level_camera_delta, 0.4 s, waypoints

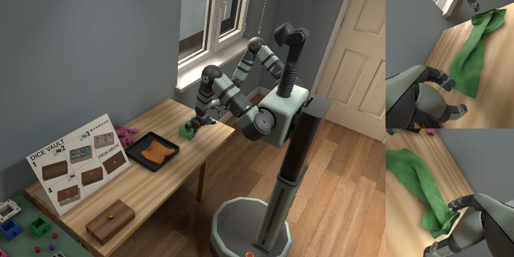R 207 1115 1569, -3 100 -1, -92 -3 39, 80, tips 13 -7 104, 20 85 105, 6 88 105, -8 34 55. L 77 1122 1387, -2 100 3, 50 4 -86, 37, tips 13 -15 104, 20 -64 105, 6 -64 105, -8 -34 56. Base. Camera 1194, 5 62 79, 100 -8 0

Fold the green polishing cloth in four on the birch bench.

R498510497500522500466t499519500i500482500m500483500r500500500 L501512505500493500499t500499500i500500500m500500500r500500500
